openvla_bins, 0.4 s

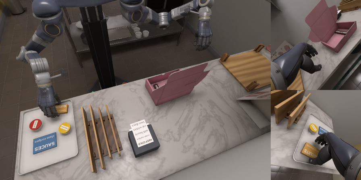R -418 96 767, -2 57 82, 15 81 -57, 69, tips 15 5 124, 21 89 126, 3 89 126, -13 89 122, -27 88 109. L 369 -264 859, -3 69 73, 1 -73 69, 42, tips 15 -18 124, 21 -75 126, 4 -76 125, -13 -76 122, -27 -78 109. Base. Camera 1567, 3 -55 -83

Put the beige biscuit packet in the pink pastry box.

129 140 139 128 128 128 184 128 128 128 128 128 128 128 128 128 128 128 128 128 128 128 128 128 128 128 128 128 111 128 128 128 128 128 128 128 128 128 128 128 128 128 128 128 128 128 128
